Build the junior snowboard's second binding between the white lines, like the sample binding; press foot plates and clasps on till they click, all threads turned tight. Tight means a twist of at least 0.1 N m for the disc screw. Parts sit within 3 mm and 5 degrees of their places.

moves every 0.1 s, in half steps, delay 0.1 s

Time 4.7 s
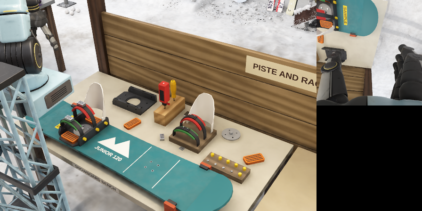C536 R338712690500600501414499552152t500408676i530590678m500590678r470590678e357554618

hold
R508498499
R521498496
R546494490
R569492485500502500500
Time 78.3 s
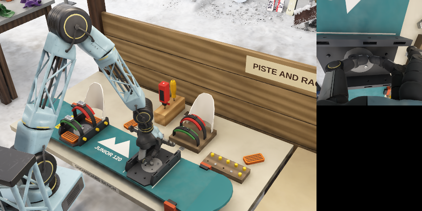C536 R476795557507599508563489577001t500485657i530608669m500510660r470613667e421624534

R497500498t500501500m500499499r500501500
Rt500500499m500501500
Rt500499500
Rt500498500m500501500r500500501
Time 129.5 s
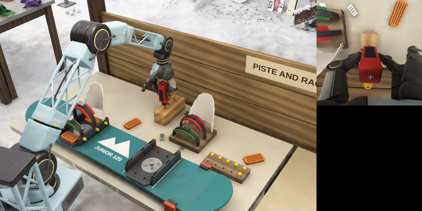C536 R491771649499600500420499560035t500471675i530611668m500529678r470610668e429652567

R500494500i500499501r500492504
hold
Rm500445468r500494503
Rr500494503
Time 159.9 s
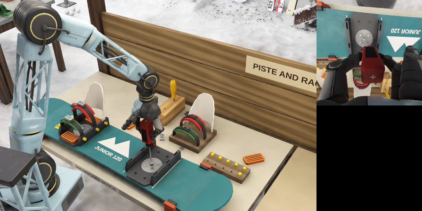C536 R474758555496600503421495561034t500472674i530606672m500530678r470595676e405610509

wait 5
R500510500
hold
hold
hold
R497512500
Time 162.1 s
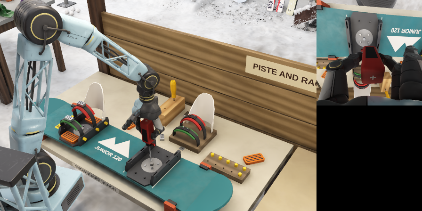C536 R474758556496600503421495561034t500472674i530606672m500530678r470595676e405611509

hold
R498512499
R498508499
R498504499
R498500499
R497502498
hold
R500502497
R504504498
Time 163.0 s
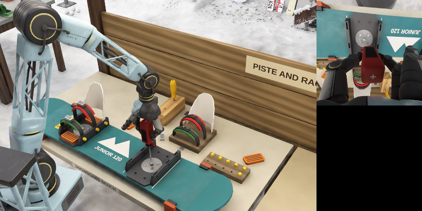C536 R473758555496600503421495561034t500472674i530606672m500530678r470595676e405610509

hold
R504504501
R502504504
R502504504
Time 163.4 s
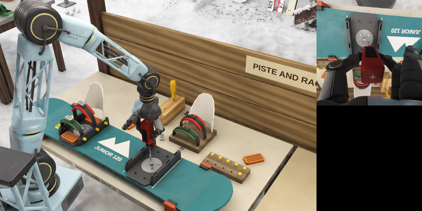C536 R474758555495600503421495561034t500472674i530606672m500530678r470595676e405611509

R499504504
R498504506500502500500
R496504505
R494504501
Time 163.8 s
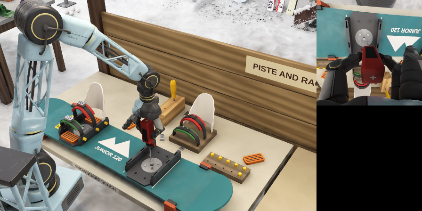C536 R474758556495600503421495561034t500472674i530606672m500530678r470595676e406611509

R494504498
R495504496
R498504496
R499504494
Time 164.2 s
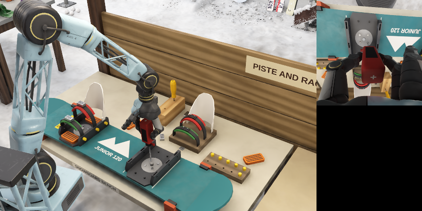C536 R473758556496600503421495561034t500472674i530606672m500530678r470595676e405610509

R500504497
R501504498
R502506501
R503506502
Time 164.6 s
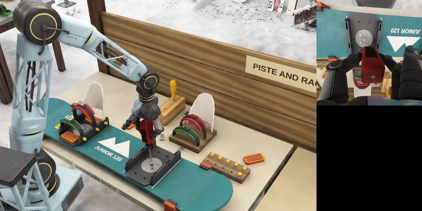C536 R474758555496600503421495561034t500472674i530606672m500530678r470595676e405610509

R500508503
hold
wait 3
R500510500
hold
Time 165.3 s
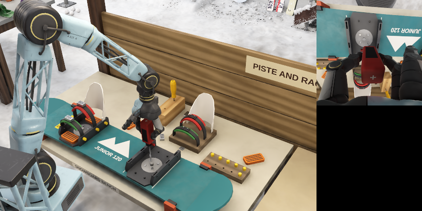C536 R474758556496600503421495561034t500472674i530606672m500530678r470595676e405611509

hold
hold
hold
R498512499
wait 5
R499514502
hold
hold
hold
R498514499
hold
hold
hold
R498510499
R500504500
R500498500
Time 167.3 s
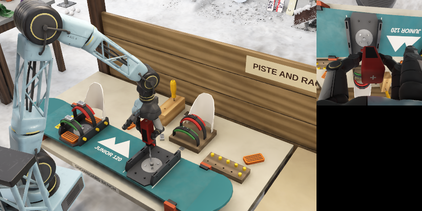C536 R474758556496600503421495561034t500472674i530606672m500530678r470595676e405611509

R500488500
R500478500
R500474500
R500480500
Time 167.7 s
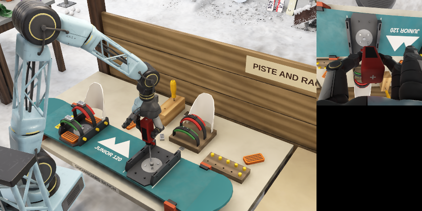C536 R474756556495600503421495561034t500472674i530606672m500530678r470595676e404610508

hold
R500498500
R497502500
R499504502
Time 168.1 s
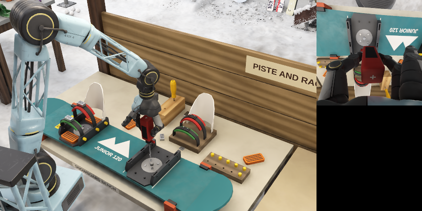C536 R474754556495600503421495562034t500472674i530606672m500530678r470595676e403610507

R500502500
hold
hold
hold
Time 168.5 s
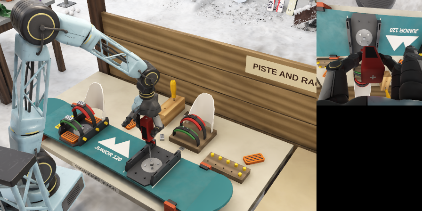C536 R474755556495600503421495562034t500472674i530606672m500530678r470595676e403610507

R500502500
R501508498
R501512498
R501512498500498503500
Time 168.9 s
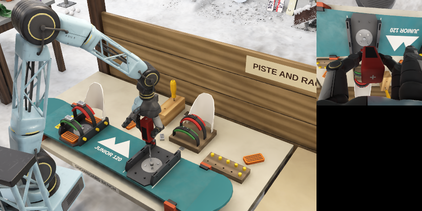C536 R474756555495600503421495562034t500472674i530606672m500530678r470595676e404610508

R500512500
R500512500500500500500
R500508500
R498506499
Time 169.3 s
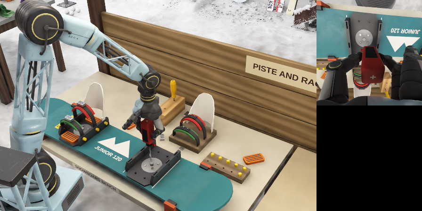C536 R474758555495600503421494561034t500472674i530606672m500530678r470595676e406611509

R500508500
hold
hold
hold
